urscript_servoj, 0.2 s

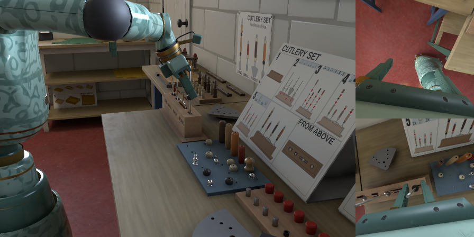R joints 95 40 -97 105 84 -85 -84, 570 -170 133, 45 0 -89, 0 -100 0, 31. L joints 134 69 -127 127 -111 96 -156, 387 317 190, 0 0 -100, 0 -100 0, 110. Torso joints 303. Base. Camera 295 -1134 402, 22 92 -33, 97 -24 -1
servoj([1.6581, 0.6905, -1.6900, 1.8273, 1.4655, -1.4874, -1.4582]) # right
rq_move(182) # right
servoj([2.3440, 1.2085, -2.2251, 2.2094, -1.9456, 1.6750, -2.7280]) # left
rq_move(0) # left
set_torso([0.303])
set_base([0.000, 0.000, 0.0000])

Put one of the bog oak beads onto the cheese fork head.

servoj([1.6580, 0.6879, -1.6898, 1.8232, 1.4662, -1.4878, -1.4572]) # right
rq_move(183) # right
servoj([2.3435, 1.2080, -2.2250, 2.2085, -1.9453, 1.6745, -2.7282]) # left
set_base([0.000, 0.000, -0.0001])
